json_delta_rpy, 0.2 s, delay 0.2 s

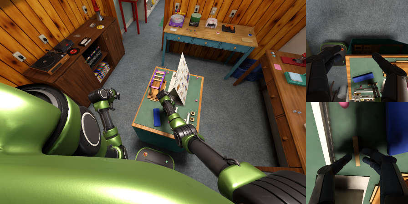R 539 9 42, 0 0 -100, -17 99 0, 24, tips 0 -21 145, 12 20 146, -12 21 146. L 388 409 215, 3 6 -100, 100 -8 2, 75, tips 0 47 146, 12 -45 147, -12 -46 147. Base. Camera 97 21 934, 47 14 -87, 30 -96 0

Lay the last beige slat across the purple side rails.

{"right": {"position": {"x": -0.5, "y": 0.5, "z": -0.7}, "grip": 0.13, "thumb": {"thumb_x": 0.0, "thumb_y": 3.0, "thumb_z": 0.1}, "index": {"index_x": 0.0, "index_y": -3.0, "index_z": 0.1}, "middle": {"middle_x": 0.0, "middle_y": -2.0, "middle_z": 0.1}}}
